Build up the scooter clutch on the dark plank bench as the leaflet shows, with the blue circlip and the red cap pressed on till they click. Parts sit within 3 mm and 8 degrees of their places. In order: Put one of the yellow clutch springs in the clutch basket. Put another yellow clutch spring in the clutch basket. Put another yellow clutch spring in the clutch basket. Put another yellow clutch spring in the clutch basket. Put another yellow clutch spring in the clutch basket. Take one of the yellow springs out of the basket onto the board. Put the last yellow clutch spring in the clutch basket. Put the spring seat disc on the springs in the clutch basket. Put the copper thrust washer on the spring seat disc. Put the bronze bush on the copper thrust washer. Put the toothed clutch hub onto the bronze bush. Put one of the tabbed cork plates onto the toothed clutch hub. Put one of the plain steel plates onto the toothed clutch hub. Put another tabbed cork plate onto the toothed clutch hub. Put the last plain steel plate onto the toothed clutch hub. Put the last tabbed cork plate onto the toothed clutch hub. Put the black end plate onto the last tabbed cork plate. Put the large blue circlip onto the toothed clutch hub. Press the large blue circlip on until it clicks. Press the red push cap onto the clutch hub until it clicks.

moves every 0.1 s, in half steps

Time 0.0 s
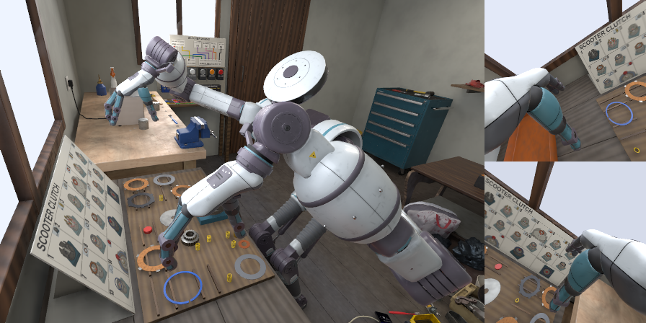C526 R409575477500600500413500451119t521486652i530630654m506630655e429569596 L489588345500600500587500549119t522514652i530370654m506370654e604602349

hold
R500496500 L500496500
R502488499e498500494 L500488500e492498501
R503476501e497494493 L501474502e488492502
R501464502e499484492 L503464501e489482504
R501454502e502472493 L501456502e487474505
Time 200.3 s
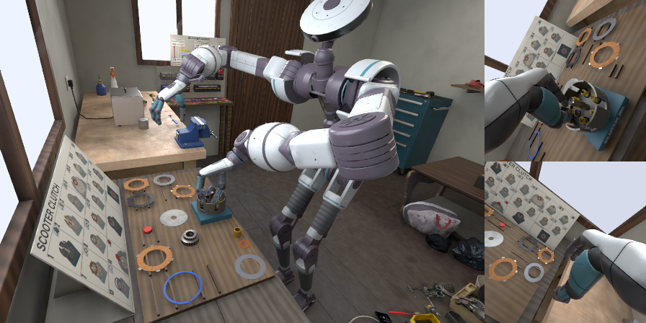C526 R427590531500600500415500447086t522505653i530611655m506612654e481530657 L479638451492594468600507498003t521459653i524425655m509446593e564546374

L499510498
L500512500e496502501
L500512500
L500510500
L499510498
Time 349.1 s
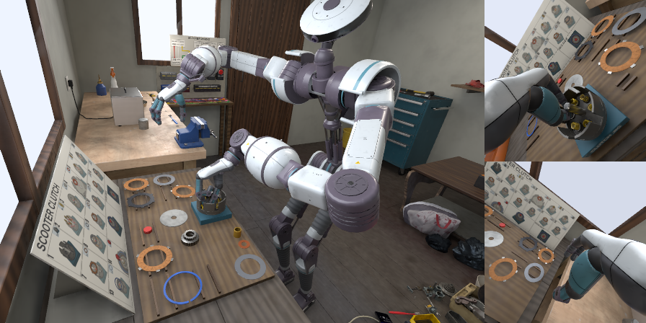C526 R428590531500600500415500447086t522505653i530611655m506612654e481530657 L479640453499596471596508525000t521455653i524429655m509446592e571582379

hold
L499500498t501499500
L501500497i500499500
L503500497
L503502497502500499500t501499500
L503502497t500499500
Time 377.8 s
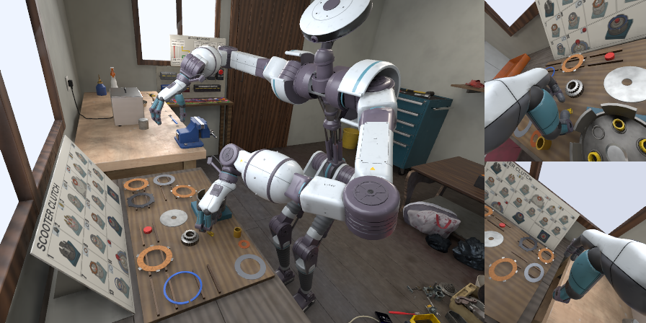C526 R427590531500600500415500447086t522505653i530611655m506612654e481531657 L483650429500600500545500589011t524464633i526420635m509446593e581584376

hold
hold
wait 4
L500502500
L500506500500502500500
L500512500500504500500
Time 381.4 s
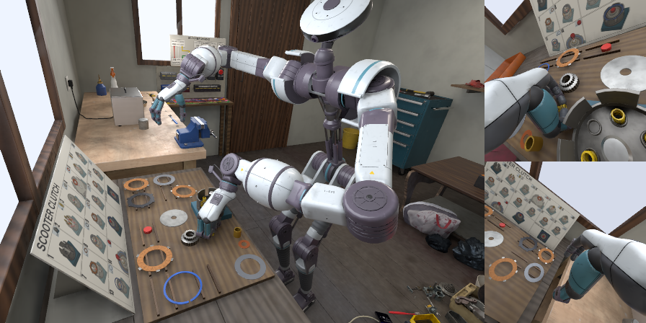C526 R427590531500600500415500447086t522505653i530611655m506612654e481530657 L483658429500600500547500588001t524459634i527429635m509446593e582588377

Lm500501496
Lt500497499i500502500
Lm500500496
hold
Li501503499m500500497
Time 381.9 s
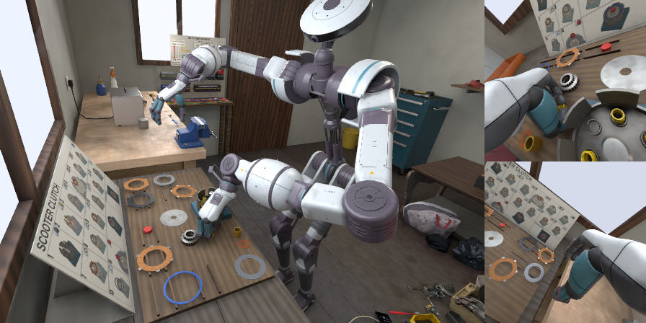C526 R427590531500600500415500447086t522505653i530611655m506612654e481530657 L483658429500600500547500588001t524459633i527429635m509446587e582588377

Lm500499497
hold
hold
L500494500
L502484499
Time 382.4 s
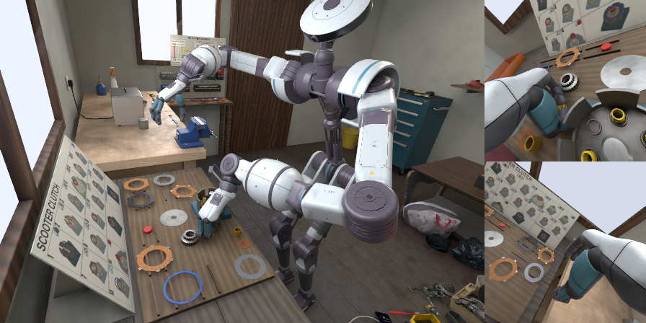C526 R427590531500600500415500447086t522505653i530611655m506612654e481530657 L483658429500600500547500588001t524459633i528430635m509445584e582588377

L500472496501502502500
L501468491501502504500t501497499
L502470489505506507500
L503478486509510512500
L506480481513514517500
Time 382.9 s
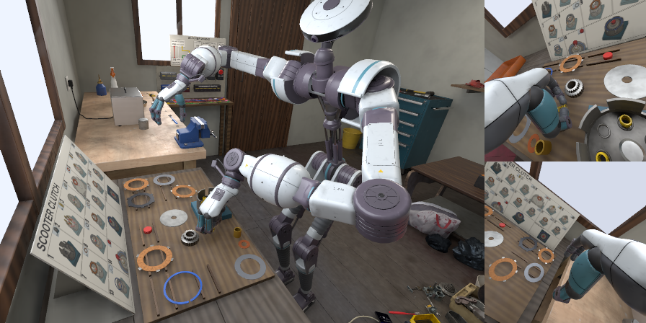C526 R427590531500600500415500447086t522505653i530611655m506612654e481530657 L484651427495600503551500586000t524458633i528430635m509445584e588585374

L505480479514516520500e577476471
L502484478517516523500e582476474
L502490482521514526500e586482478
L501496487524512529500
L500496489526510531500
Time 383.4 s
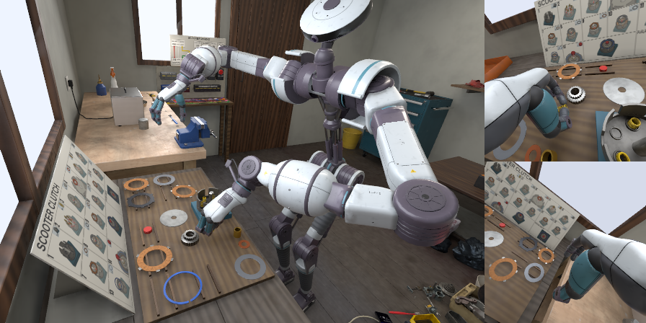C526 R427590531500600500415500447086t522505653i530611655m506612654e481530657 L483647423477595519561499579000t524458633i528430635m509445584e607580368

L500500494527508533500
L498504494527508533500
L498506494529508532500
L496506495529508532500
L496508495527508533500e554512507
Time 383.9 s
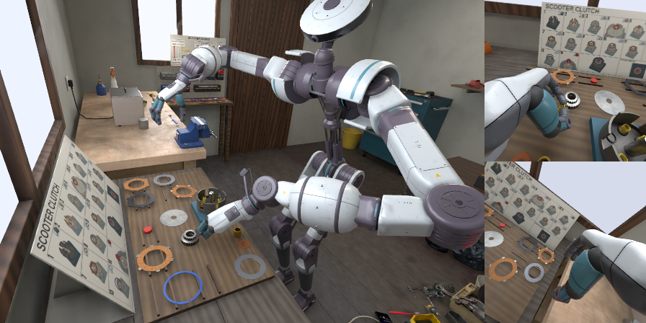C526 R427590531500600500415500447086t522505653i530611655m506612654e481530657 L481647422456579542567499574000t524457633i528430635m509445584e625582368

L499514496526508531500
L499524496526506529500
L500534496524504525500
L501534497520500520500
L501526497514500514500
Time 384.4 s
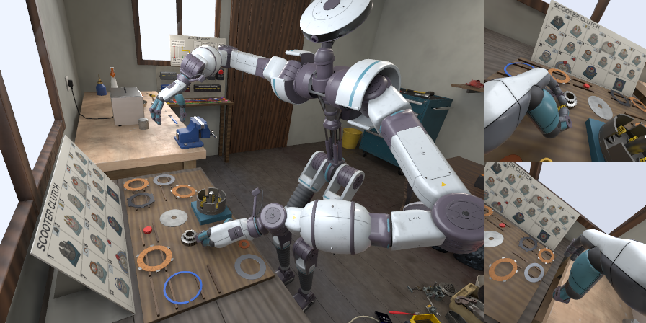C526 R427590531500600500415500447086t522505653i530611655m506612654e481530657 L480652422442558558571500571000t524457633i528430635m509445584e635591373

L502516499
hold
hold
hold
L502502499
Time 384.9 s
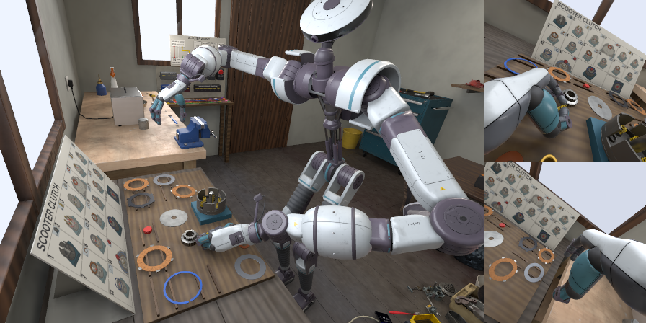C526 R427590531500600500415500447086t522505653i530611655m506612654e481530657 L481654422441555559571500571000t524457633i528430635m509445584e636594375

L505504496
L506506493500498500500
L506506493
L506506493
L506504493
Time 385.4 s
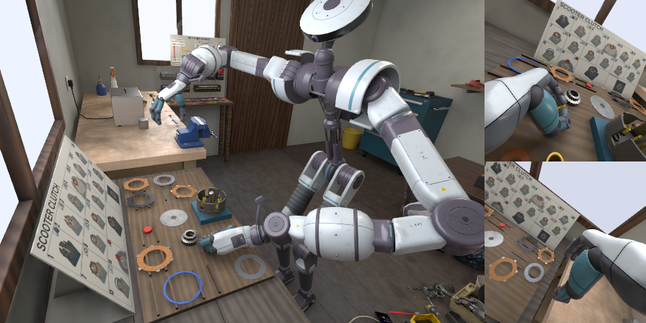C526 R427590531500600500415500447086t522505653i530611655m506612654e481530657 L482655420440555559570500571000t525457633i528430635m509445584e638594375

L508504493
L508506493
L498500501
hold
hold
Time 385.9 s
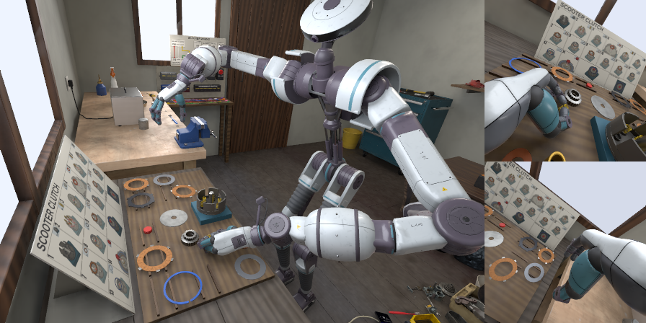C526 R427590531500600500415500447086t522505653i530611655m506612654e481530657 L482655420440555559570500571000t525457633i528430635m509445584e639594375

hold
hold
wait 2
L502500499
L504502499
L503502497
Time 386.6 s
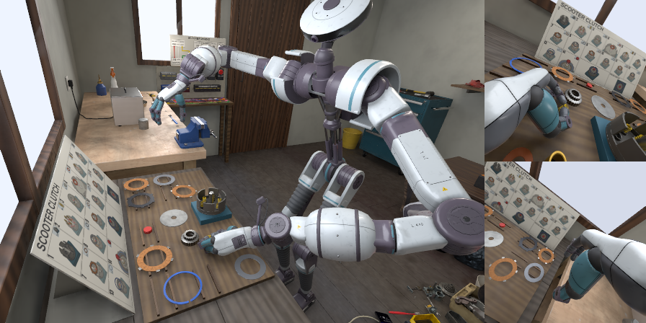C526 R427590531500600500415500447086t522505653i530611655m506612654e481530657 L483655420440555559570500571000t525457633i528430635m509445584e639594375

L503502497
L503502497
L505502496
L505500496
L505500496
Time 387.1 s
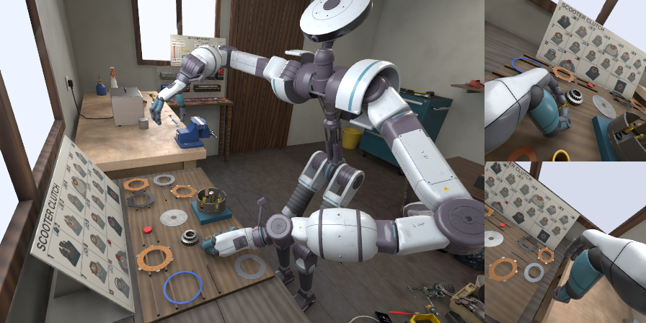C526 R427590531500600500415500447086t522505653i530611655m506612654e481530657 L484655419440555559570500571000t525457633i528430635m509445584e640594375

L502502495
L502502495
L503500497
L503500497
L503500497
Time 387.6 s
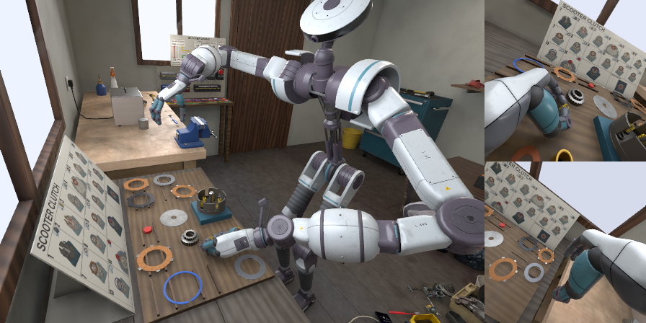C526 R427590531500600500415500447086t522505653i530611655m506612654e481530657 L484655418440555559570500571000t525458633i528430635m509445584e641593375

hold
L502502499
hold
hold
hold
hold
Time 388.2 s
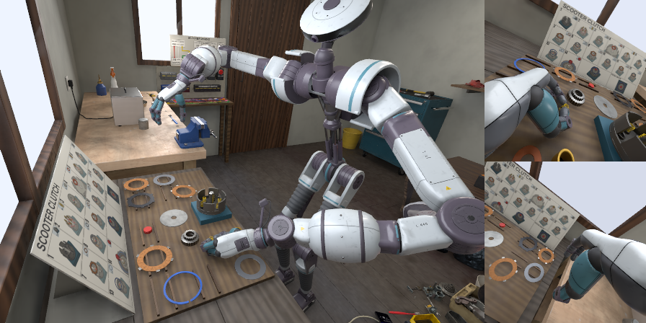C526 R427590531500600500415500447086t522505653i530611655m506612654e481530657 L485655418440555559570500571000t525458633i528430635m509445584e641593375

L501500497
hold
L503500497
L503502497
L503500497
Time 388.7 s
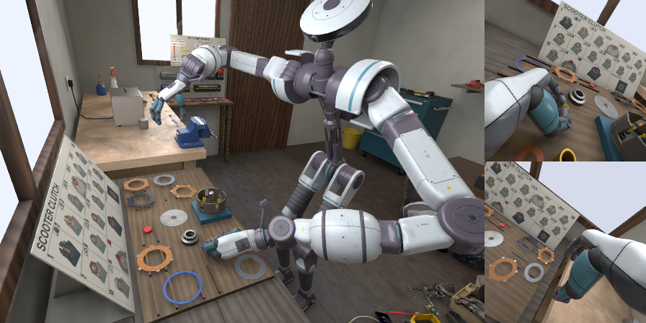C526 R427590531500600500415500447086t522505653i530611655m506612654e481530657 L485656417440555559570500571000t525458633i528430635m509445584e642593375

hold
hold
L500502500
hold
hold
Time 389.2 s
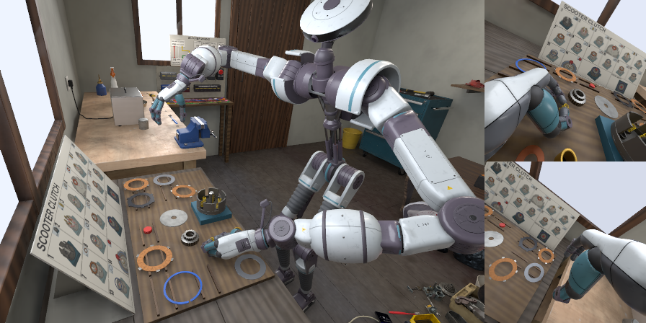C526 R427590531500600500415500447086t522505653i530611655m506612654e481530657 L485655417440555559570500571000t525458633i528430635m509445584e642593375

Lt500499500i500502499
Lt500499500i500501500
Lt500501500i500499500
hold
Lt500502500i500498500
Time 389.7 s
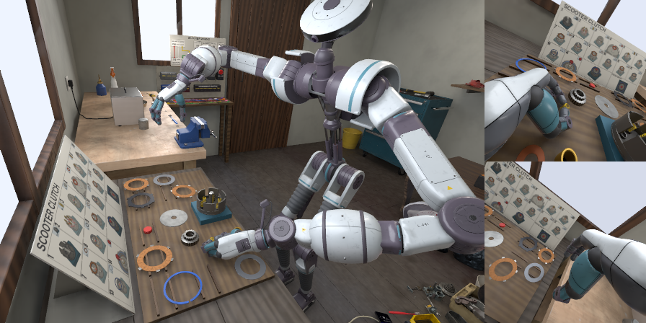C526 R427590531500600500415500447086t522505653i530611655m506612654e481530657 L486656417440555559570500571001t525458633i528429635m509445584e642593375

Lt500502500i500498500
Lt500505500i499494500m500500501
Lt500508501i499491500m500500505
Lt500506500i499492500m500501507
Lt500502500i499496500m500500506
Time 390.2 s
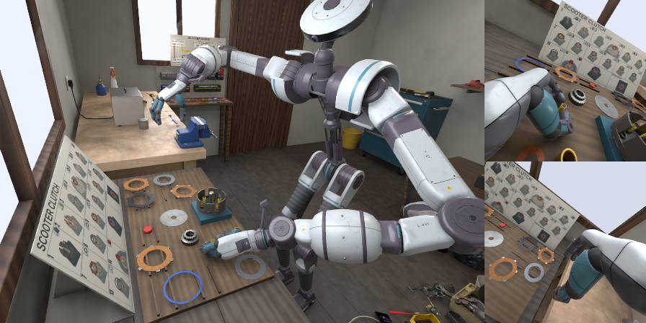C526 R427590531500600500415500447086t522505653i530611655m506612654e481530657 L485656417440555559570500571013t525466633i526419635m509446590e642593375

hold
Lm500500502
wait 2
L506480493
L512458487
L513430484
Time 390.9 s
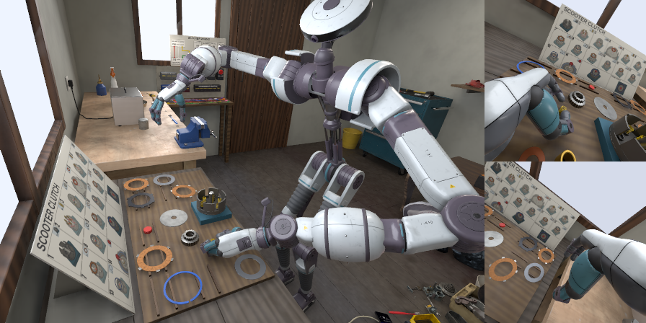C526 R427590531500600500415500447086t522505653i530611655m506612654e481530657 L486652415440555559570500572013t525465633i526419635m509446593e643590374

L511416489
L506414493494502496500
L501428497488502490500e489424470
L498446501477504485500e477432472
L496462501471506481500e470444477
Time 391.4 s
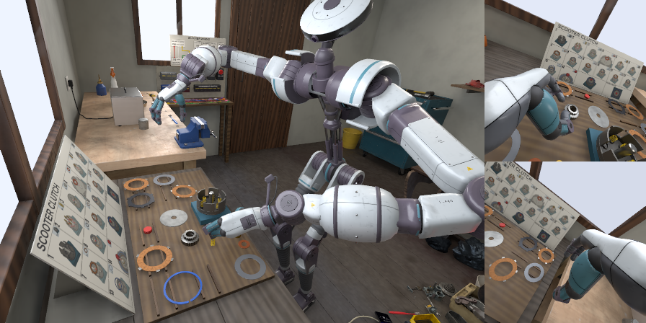C526 R427590531500600500415500447086t522505653i530611655m506612654e481530657 L488633414444562554571502571013t525465633i526419635m509446593e643573368

L497472503471506479500e465456481
L495470504469506480500
L496472506468506478500
L494472507468506478500
L494474507468504478500
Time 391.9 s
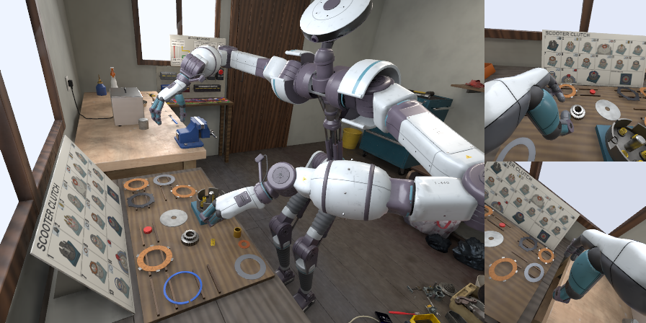C526 R428590531500600500415500447086t522505653i530611655m506612654e481530657 L488627414459584537575507566013t525465633i526419635m509446593e634565364

L494474507468504478500
L494472507468506478500e440480493
L494472507468506478500e435476492
L494472507468506478500
L492476507468504478500
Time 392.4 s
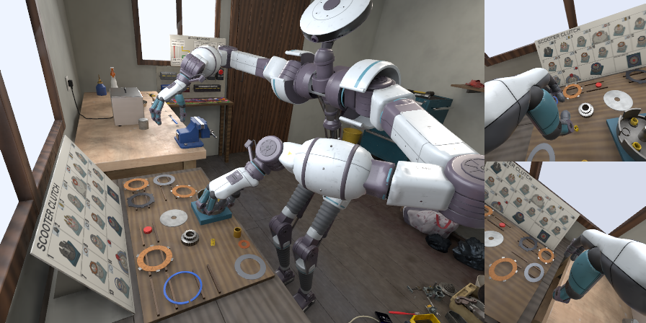C526 R428590531500600500415500447086t522505653i530611655m506612654e481530657 L488622415476596516579510560013t525465633i526419635m509446593e620561362

L492474507468504478500
L492476507468504478500
L492476507468504478500e420476504
L492478507468504478500
L492476507466504478500
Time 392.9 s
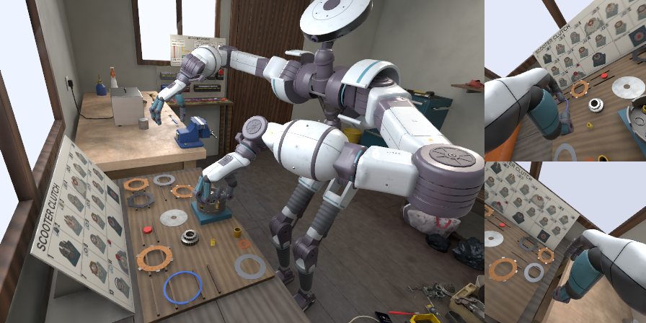C526 R427590531500600500415500447086t522505653i530611655m506612654e481530657 L487615416496599487584510554013t525465633i526419635m509446593e601556363

L495478508468504478500
L494478507471504479500
L494482507474504482500
L495488504480504486500e451480512
L495492504486502492500
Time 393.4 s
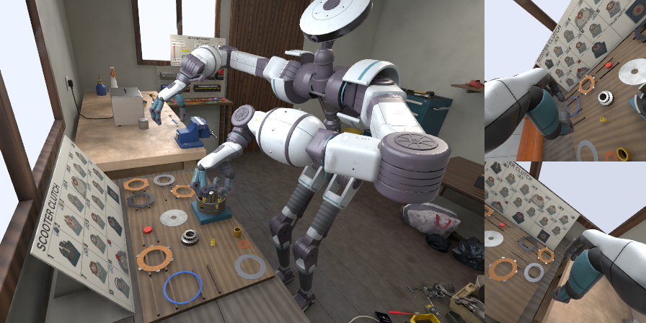C526 R427590531500600500415500447086t522505653i530611655m506612654e481530657 L487610416511593464587509548013t525465633i526419635m509446593e585551366

hold
L498500501497500499500
hold
L500500500
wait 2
Li500499500
Lt500503505i499495507
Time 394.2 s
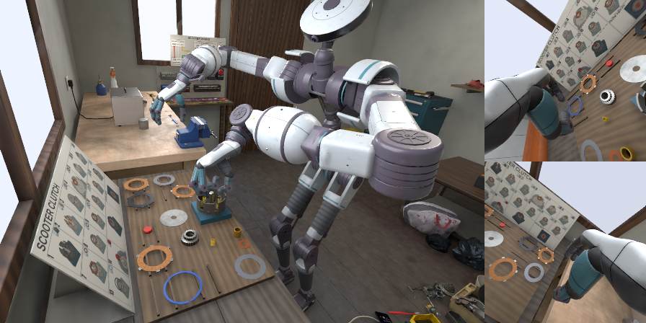C526 R427590531500600500415500447086t522505653i530611655m506612654e481530657 L486610416512591461588509548013t525466633i526418636m509446593e583550366

Lt500516516i497480517
Lt501532519i496464517
Lt498539513i497465509
Lt498531503i499475500
Lt497517498
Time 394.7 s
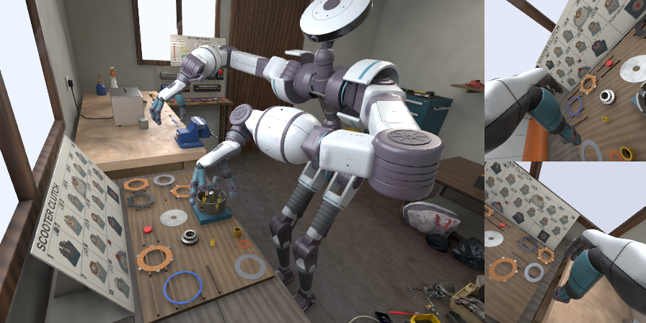C526 R427590531500600500415500447086t522505653i530611655m506612654e481530657 L486610416512591461588509548080t523510653i521373653m509446593e583550366

hold
hold
Li500499500
L500506500t500492502i500509502
L500524500t500488502i500513502
L500546500t500486501i500514501
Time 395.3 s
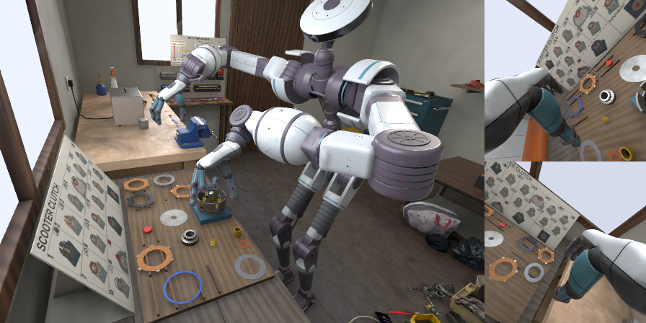C526 R428590531500600500415500447086t522505653i530611655m506612654e481530657 L486611416512591461588509548074t522507653i521380655m509446593e583551366

L500568500t500488500i500511500e498530505
L500578500t500490500i500510500e498534505
L500578500t500490500i500510500e498534505
L503568501t500490500i500510500
L500546500t500489500i500510500
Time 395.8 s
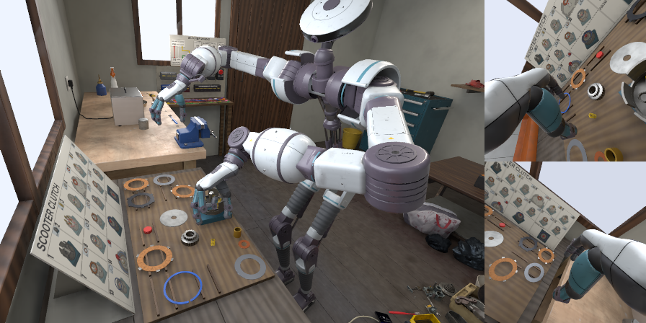C526 R427590531500600500415500447086t522505653i530611655m506612654e481530657 L486628416513591461587508548049t522491653i521396655m509446593e582560368

L501530502t499490500i500511500
Lt500490500i501511500
Lt500491500i501511500
L500500500t500491500i501511500
Lt500490500i501505500
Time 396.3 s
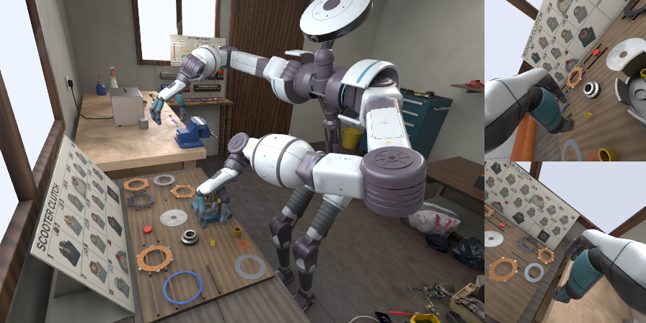C526 R427590531500600500415500447086t522505653i530611655m506612654e481530657 L486633416512591461588509548024t521474653i523414655m509446593e582562368

Lt500490500i501505500
Lt500499499i500504499
Lt500500499i500501500
Lt500498500i500502500
Lt500499500i500501500
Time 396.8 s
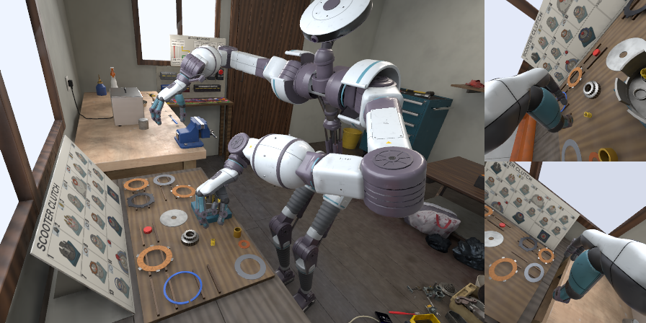C526 R427590531500600500415500447086t522505653i530611655m506612654e481530657 L486633416512591461587509548015t521468653i523419655m509446593e582562368

Lt500497499i500503499m500500497
L500508500t500499500i500501500m500500501
L501528504m500500501
L504552505t500498500i500502500m500500499e493522509
L504570505t500501500i500499500m500499500e492530512
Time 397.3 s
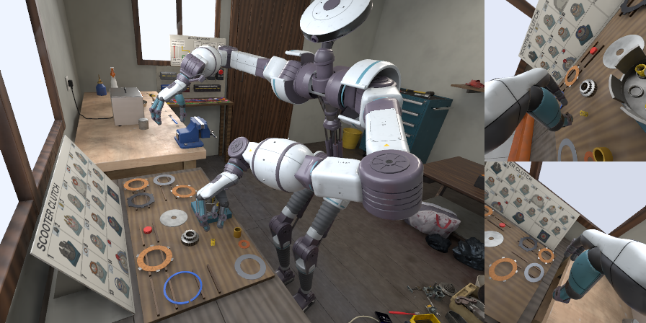C526 R428590531500600500415500447086t522505653i530611655m506612654e481530657 L487639417512591461587508548011t522465653i523421655m509446592e582565369

L501570504t499500500i500499500m500500501e495532510
L501560504t500497500i500502500m500500499e499530509
L500536500m500500496e500518504
L500516500m500501496
Lt500501500i500498500m500500502
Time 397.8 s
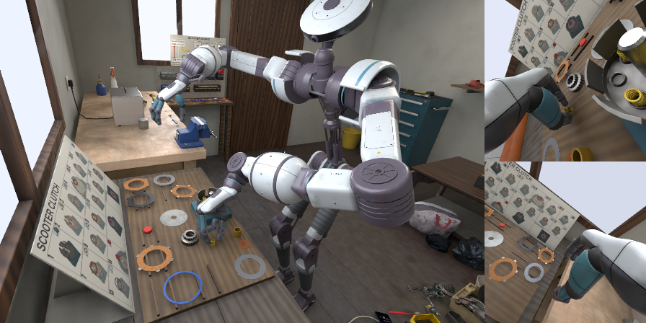C526 R428590531500600500415500447086t522505653i530611655m506612654e481530657 L487651417513591461587508548007t522462653i524423654m509446589e581570371

L500498500m500500503
hold
Lm500500502
hold
L500502500
L500504500
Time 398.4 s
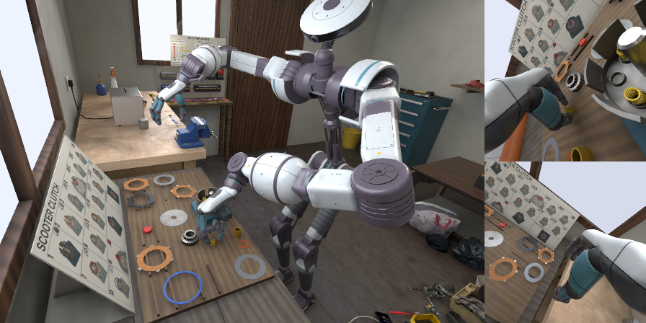C526 R427590531500600500415500447086t522505653i530611655m506612654e481530657 L487651417512591461587509548010t522463653i523421655m509446593e581570371

L500508500
L500510500
L500512500
L500512500
L500500500
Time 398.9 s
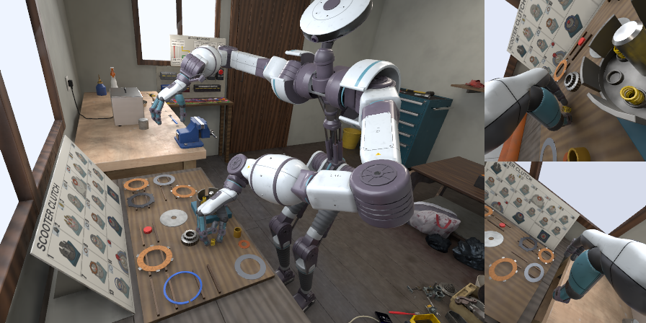C526 R428590531500600500415500447086t522505653i530611655m506612654e481530657 L487653418512591461587509548010t520463653i523421655m509446593e581571371

Lt501501501
Lt501501501
hold
hold
hold
L500498496
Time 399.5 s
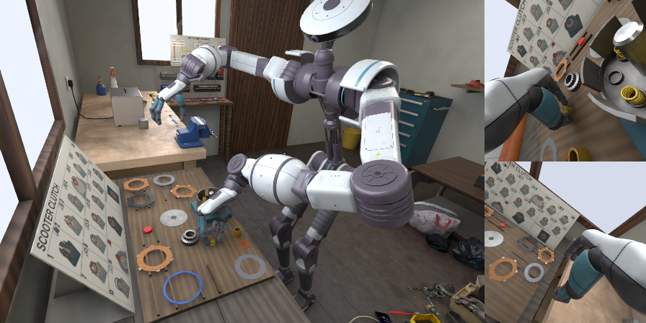C526 R428590531500600500415500447086t522505653i530611655m506612654e481530657 L487652418512591461587509548010t521463653i523421655m509446593e581571371

L500496494t501498500
Lt500495500i500503500
Lt500495500
Lt500495500i500504500
Li500504500
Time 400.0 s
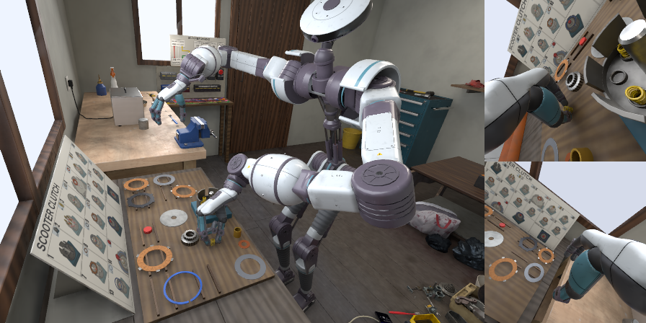C526 R427590531500600500415500447086t522505653i530611655m506612654e481530657 L487652417512591461587509548003t522459653i524424655m509446593e582571371

Lt500500499i500499500
Lt500496499i500503499m500500498
Lt500493498i501506498m500501496
hold
Lm500500496
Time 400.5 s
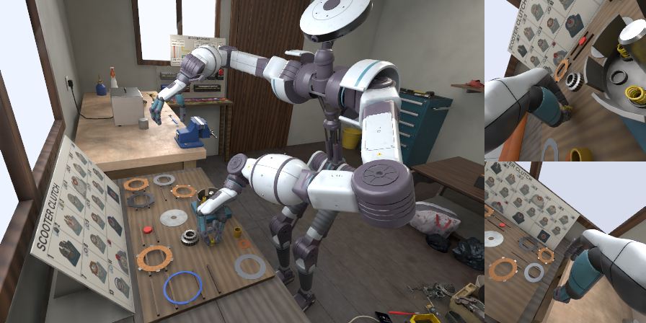C526 R427590531500600500415500447086t522505653i530611655m506612654e481530657 L487652417512591461587509548000t521455653i524426654m509447590e582571371

Lm500500496
Lm500500496
Lt501495499m500500496
L500498500
L500486500m500500496
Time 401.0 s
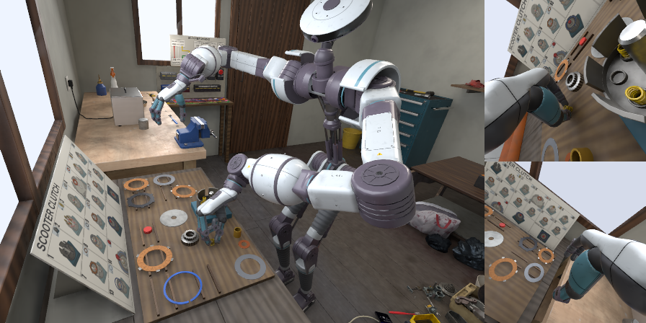C526 R427590531500600500415500447086t522505653i530611655m506612654e481530657 L487652417512591461587509548000t522455653i524426654m509446584e582571371

L500472500
L498456505m500500497
L497448514500502500500m500499498e490474497
L494444536500512500500e484470497
L494446558499524498500m500498498e481472501
